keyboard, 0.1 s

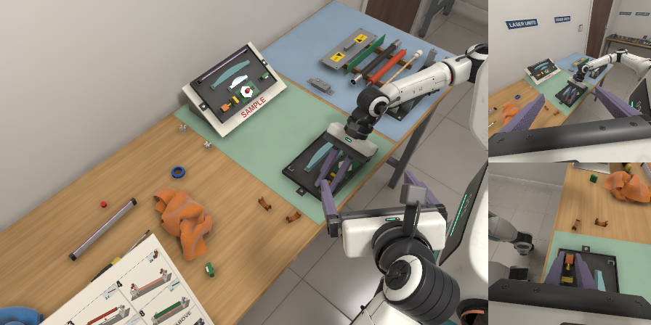R 205 930 610, -39 82 -42, -73 0 69, 27. L 197 573 378, 4 50 87, 99 -13 3, 128. Base. Camera 963, -1 80 60, 100 2 0

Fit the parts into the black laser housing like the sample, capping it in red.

R> r7 z5
